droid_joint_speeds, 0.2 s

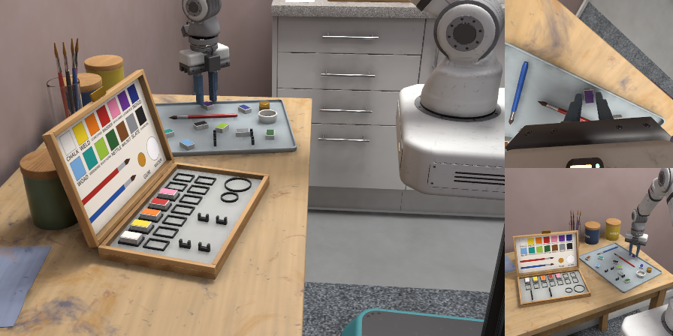R joints 15 45 96 0 39 29, 613 -147 31, 0 0 -100, -70 -72 0, 26. Torso joints 541. Base. Camera 256 1203 562, 16 -87 -46, -98 -18 -1

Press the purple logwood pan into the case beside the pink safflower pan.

[0.00, 0.07, -0.01, 0.00, -0.06, 0.00, 0.77, 0.000, 0.000, 0.000, 0.00]
